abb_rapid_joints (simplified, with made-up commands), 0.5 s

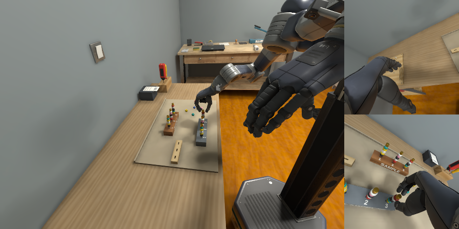R joints 80 36 -102 116 1 -91 67, 423 -275 922, 0 0 -100, 80 -60 0, 20, tips 14 29 125, 24 64 125, 6 64 125, -10 40 66, -21 39 59. L joints -49 96 61 116 -74 -98 -63, 443 230 1207, 0 0 -100, -100 0 0, 96, tips 15 12 123, 21 -106 124, 4 -106 125, -13 -107 122, -28 -104 102. Torso joints 662. Base. Camera 669 457 1402, -9 -83 -55, -98 15 -8
T_ROB_R: MoveAbsJ [80.1,36.1,-102.3,115.7,1.2,-90.5,67.5], v10, fine, tool0;
T_ROB_R: g_MoveTo 20.3;
T_ROB_R: Set_thumb [14.4,29.0,124.7];
T_ROB_R: Set_index [23.5,64.1,125.4];
T_ROB_R: Set_middle [6.3,64.4,125.4];
T_ROB_R: Set_ring [-9.9,40.1,65.8];
T_ROB_R: Set_little [-21.1,38.8,59.4];
T_ROB_L: MoveAbsJ [-49.0,96.3,60.9,116.4,-74.2,-98.4,-63.2], v10, fine, tool0;
T_ROB_L: g_MoveTo 96.0;
T_ROB_L: Set_thumb [15.1,12.0,123.1];
T_ROB_L: Set_index [21.1,-105.7,124.2];
T_ROB_L: Set_middle [4.0,-106.2,125.3];
T_ROB_L: Set_ring [-12.5,-106.9,121.5];
T_ROB_L: Set_little [-28.1,-104.4,102.2];
Set_torso [662.0];
Set_base [0.0,0.0,0.0];

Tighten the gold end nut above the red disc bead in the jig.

T_ROB_R: MoveAbsJ [91.2,53.6,-109.2,115.8,28.2,-59.6,36.5], v150, fine, tool0;
T_ROB_R: Set_thumb [14.6,29.1,124.7];
T_ROB_R: Set_index [23.5,64.0,125.5];
T_ROB_R: Set_ring [-9.9,40.2,65.7];
T_ROB_R: Set_little [-21.6,38.8,59.4];
T_ROB_L: MoveAbsJ [-48.9,96.2,61.0,116.4,-74.1,-98.3,-63.3], v10, fine, tool0;
